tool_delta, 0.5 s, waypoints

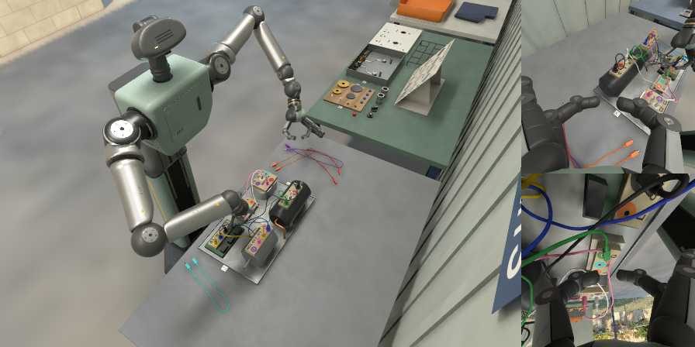R -128 1163 819, 4 87 49, -97 -8 21, 22, tips 0 -21 129, 23 101 131, 0 19 130, -23 103 129. L 131 1001 1071, 8 53 -85, -100 3 -8, 22, tips 0 21 129, 23 -102 129, 0 -19 131, -23 -103 129. Base. Camera 1247, -3 75 66, 100 4 0

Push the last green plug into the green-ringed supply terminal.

R512500522504503506499t500501500i500503498m500500500r500500500 L500500500500500500499t500500500i500500500m500500500r500501500 B500500500
